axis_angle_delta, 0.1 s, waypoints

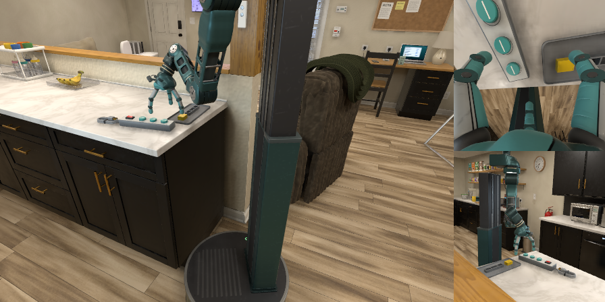R 307 -309 90, 1 0 -100, -89 -45 -1, 142, tips 0 -77 153, 69 40 153, -69 40 153. Base. Camera 121 814 491, -7 -87 -49, -100 7 1

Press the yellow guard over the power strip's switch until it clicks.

position: -0.3 -1.1 0.1; rotation: 0.00 0.01 -1.00 3.8; gripper: 12.9; thumb: 0.0 0.5 0.0; index: -0.7 -0.4 0.0; middle: 0.7 -0.4 0.0
base: 0.0 0.0 0.0
